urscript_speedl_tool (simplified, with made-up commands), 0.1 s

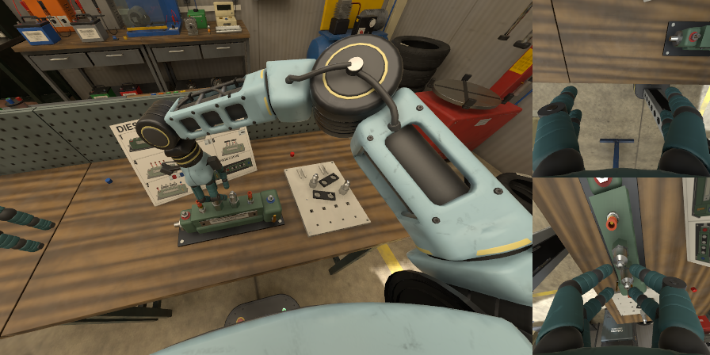R -130 407 273, 25 97 0, 1 0 100, 21, tips 18 -19 131, 19 19 131, -19 18 131, -19 -18 131. L -443 291 94, 0 100 0, 98 0 22, 112, tips 19 66 131, 19 -66 131, -19 -66 131, -19 66 131. Base. Head -13 52. Camera 596, 0 78 62, 100 0 0

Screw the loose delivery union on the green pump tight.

right: speedl(in_tool([0.008, 0.036, -0.001, -0.51, 0.00, -2.02]), a=5)
right: rq_move(207)
right: set_thumb([0.000, 0.000, 0.000])
right: set_index([0.000, 0.000, 0.000])
right: set_middle([0.000, 0.000, 0.000])
right: set_ring([0.000, 0.000, 0.000])
left: speedl(in_tool([0.000, 0.000, 0.000, 0.00, 0.00, 0.00]), a=5)
left: rq_move(0)
left: set_thumb([0.000, 0.000, 0.000])
left: set_index([0.000, 0.000, 0.000])
left: set_middle([0.000, 0.000, 0.000])
left: set_ring([0.000, 0.000, 0.000])
set_base([0.000, 0.000, 0.00])
set_head([0.00, 0.00])
